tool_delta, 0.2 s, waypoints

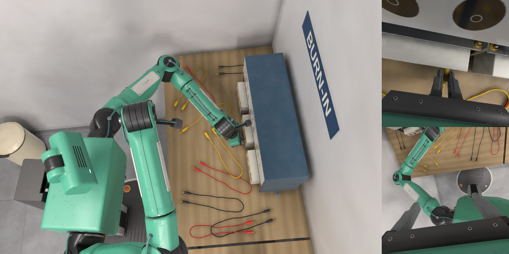R -194 961 404, -2 97 26, 6 26 -96, 110. L 129 1569 579, 42 91 2, 7 -1 -100, 11. Base. Camera 1611, -7 92 39, 100 8 0

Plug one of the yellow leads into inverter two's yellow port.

R500500500 L499500499500500500517 B500500500
